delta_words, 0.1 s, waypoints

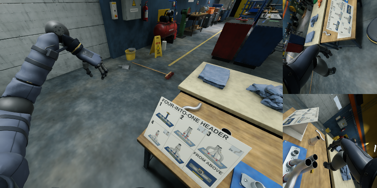R 645 395 19, 6 90 44, -50 -35 79, 48, tips 15 15 124, 24 78 126, 6 78 125, -10 41 66, -21 39 59. L -232 297 473, -10 97 20, -99 -11 4, 44, tips 15 -17 124, 24 -76 126, 6 -76 125, -10 -40 66, -22 -39 60. Base. Head 10 42. Camera 1449, 0 67 74, 100 0 0

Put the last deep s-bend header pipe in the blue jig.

R right 0 tipaway 0t500500500i501499500m500500500r500500500l500500500 L right 1 cw 1 open 1t500500500i500499500m500499500r500500500l501500499 B500500573 E499500
